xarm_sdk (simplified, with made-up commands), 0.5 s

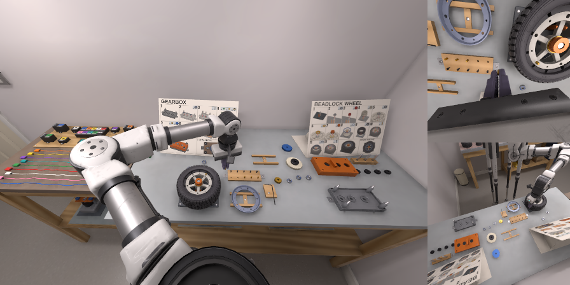R 677 -50 112, 1 0 -100, -29 96 -1, 5. Base. Head 0 42. Camera 254 0 627, 74 0 -67, 0 -100 0
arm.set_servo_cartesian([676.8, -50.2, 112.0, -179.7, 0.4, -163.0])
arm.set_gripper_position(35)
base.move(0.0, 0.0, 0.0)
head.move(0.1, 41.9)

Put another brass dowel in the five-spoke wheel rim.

arm.set_servo_cartesian([661.2, 53.9, 125.8, -180.1, 0.2, -149.5])
arm.set_gripper_position(2)
base.move(0.0, -0.1, 0.0)
